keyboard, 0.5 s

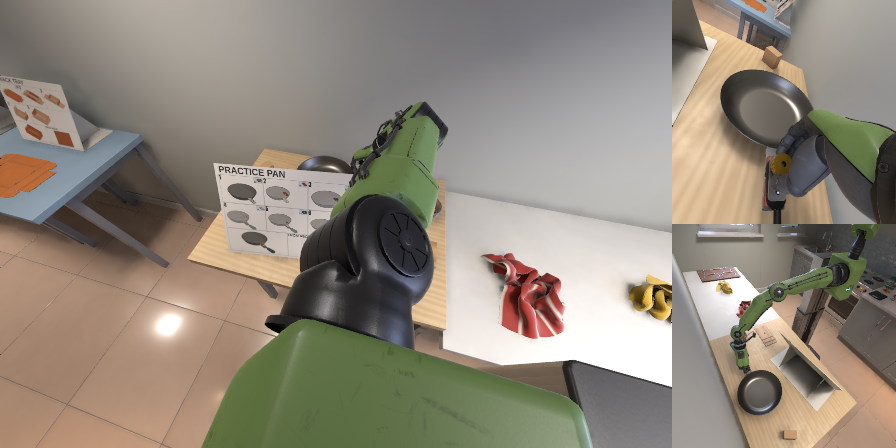R 102 626 666, 3 99 -11, -82 9 57, 26, tips 14 26 124, 24 67 125, 6 68 125, -10 41 63. Base. Head -74 56. Camera 700, 0 83 56, 100 0 0

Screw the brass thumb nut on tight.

> d2 f1 k11 e26 j13 x15 thumb 1 0 -1 middle 0 -2 -1 ring 0 0 -5
